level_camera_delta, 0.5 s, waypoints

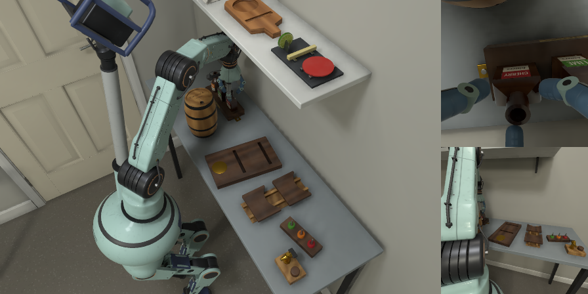R -33 1057 1169, -3 100 -2, 15 2 99, 51, tips 0 -34 147, 29 17 146, -29 17 146. Base. Camera 1176, -6 77 63, 100 7 0

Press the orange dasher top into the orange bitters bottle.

R508469467500498500499t500499500i501500500m501500500 B500500500
